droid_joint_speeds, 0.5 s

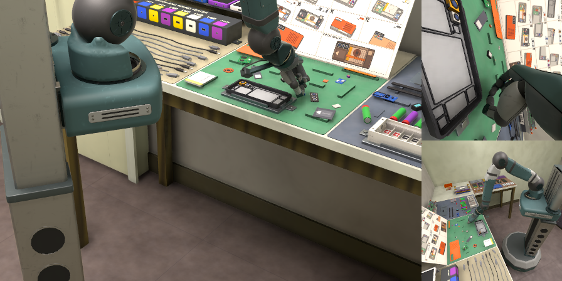R joints -24 52 113 -32 -43, 580 214 13, 42 -27 -87, 55 84 1, 0, tips 18 35 106, 19 54 107, 6 44 65. Torso joints 694. Base. Camera -100 -1131 767, 26 82 -51, 95 -30 0

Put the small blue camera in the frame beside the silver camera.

[-0.04, 0.02, -0.05, 0.04, 0.00, 1.00, 0.000, 0.000, 0.000, 0.000, 0.000, 0.000, 0.000, 0.000, 0.000, 0.000, 0.000, 0.000, 0.000]
